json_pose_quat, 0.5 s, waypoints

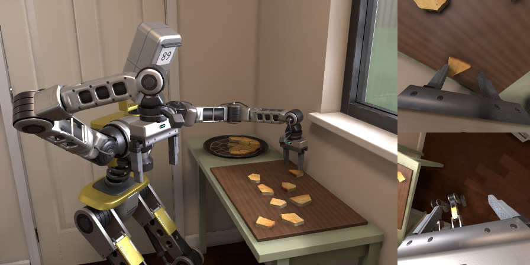R 358 -345 317, 0 0 -100, -13 -99 0, 110. L 498 438 54, 5 4 -100, -88 47 -2, 67. Base. Camera 815 -972 650, -46 84 -31, 88 47 -2
{"right": {"position": [0.358, -0.345, 0.317], "rotation": [0.001, -0.998, 0.063, 0.001], "gripper": 0.110}, "left": {"position": [0.498, 0.438, 0.054], "rotation": [0.030, -0.513, 0.858, 0.004], "gripper": 0.067}, "base": [0.000, 0.000, 0.000]}

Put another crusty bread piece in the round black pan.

{"left": {"position": [0.507, 0.430, 0.054], "rotation": [0.034, -0.491, 0.870, 0.004]}}
